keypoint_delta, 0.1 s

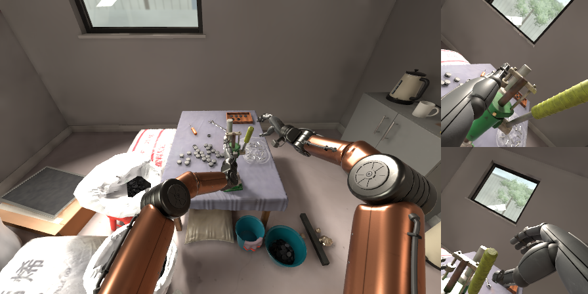R 171 418 671, -54 64 54, -10 -69 72, 50, tips 12 8 105, 18 71 105, 3 71 105, -10 72 102. L 90 534 690, 74 -2 68, 67 -7 -74, 22, tips 47 -87 62, 22 -120 82, 4 -123 92, -14 -122 82. Camera 881, 0 62 79, 100 0 0

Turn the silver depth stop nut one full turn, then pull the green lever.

R500500500501503497500497503t500500500i500500500m500500500r500500500 L522502494492500511481499513t500500500i500501500m500498498r500499499
